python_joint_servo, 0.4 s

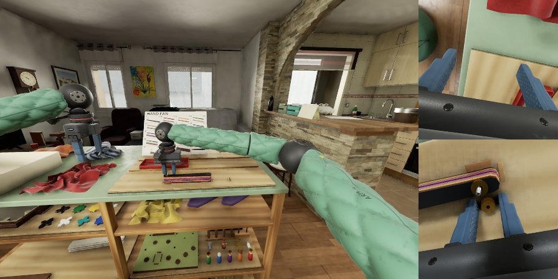R joints 97 2 -85 86 97 -95 -107, 694 276 24, 0 0 -100, -21 98 0, 28. L joints 140 79 -115 112 107 -108 -44, 588 538 164, 0 0 -100, 98 21 0, 80. Torso joints 466. Camera 153 19 372, 95 13 -29, 13 -99 0
right.servo_j([1.699, 0.031, -1.488, 1.508, 1.687, -1.658, -1.867])
right.gripper.move(0.028)
left.servo_j([2.442, 1.378, -2.011, 1.962, 1.871, -1.892, -0.765])
left.gripper.move(0.080)
torso.move(0.466)

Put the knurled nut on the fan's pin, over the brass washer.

right.servo_j([1.700, 0.031, -1.488, 1.507, 1.688, -1.660, -1.868])
right.gripper.move(0.000)
